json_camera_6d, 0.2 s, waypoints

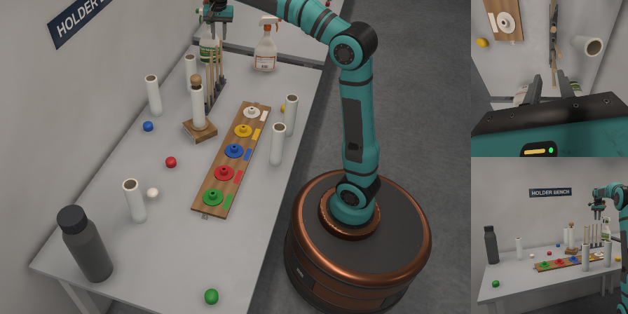R -66 -480 1590, 0 67 74, -100 -6 5, 31. Base. Camera 1145, 1 -67 -74
{"arm": {"position": [-0.066, -0.480, 1.590], "rotation": [-0.082, 0.739, -0.668, -0.997, -0.064, 0.051], "gripper": 0.031}, "base": [0.000, 0.000, 0.000]}

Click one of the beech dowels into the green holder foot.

{"arm": {"position": [-0.075, -0.481, 1.605], "rotation": [-0.083, 0.741, -0.666, -0.997, -0.065, 0.052], "gripper": 0.031}, "base": [0.000, 0.000, 0.000]}
